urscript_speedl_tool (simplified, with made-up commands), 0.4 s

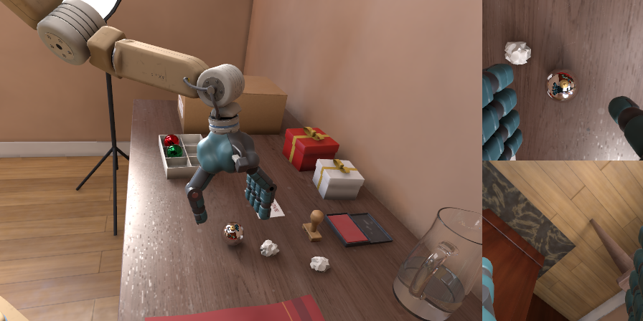R -266 320 -122, 0 100 0, 49 0 87, 156, tips 0 -96 181, 43 93 184, 14 93 184, -14 93 184, -43 93 184. L 33 428 537, 18 98 -10, -93 13 -33, 105, tips 0 67 181, 43 -64 184, 14 -64 184, -14 -64 184, -43 -64 184. Camera 1287, 7 50 87, 99 -13 0

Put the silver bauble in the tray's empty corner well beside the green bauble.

right: speedl(in_tool([0.001, 0.000, -0.001, 0.00, 0.00, 0.00]), a=5)
right: rq_move(0)
right: set_thumb([0.000, 0.000, 0.000])
right: set_index([0.000, 0.000, 0.000])
right: set_middle([0.000, 0.000, 0.000])
right: set_ring([0.000, 0.000, 0.000])
right: set_little([0.000, 0.000, 0.000])
left: speedl(in_tool([0.001, 0.000, 0.027, 0.00, 0.00, 0.00]), a=5)
left: rq_move(92)
left: set_thumb([0.000, -0.012, 0.000])
left: set_index([0.000, 0.013, 0.000])
left: set_middle([0.000, 0.013, 0.000])
left: set_ring([0.000, 0.013, 0.000])
left: set_little([0.000, 0.013, 0.000])
